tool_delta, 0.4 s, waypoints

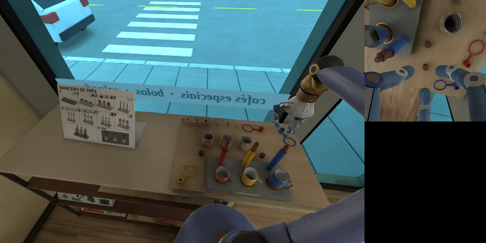R 414 464 417, 0 100 -1, 35 1 93, 37, tips 0 -27 146, 23 13 146, -23 13 146. Base. Camera 699, 0 72 70, 100 0 0

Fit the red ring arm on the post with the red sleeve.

R519632574498500531499t500500500i499499500m500500500 B500500500
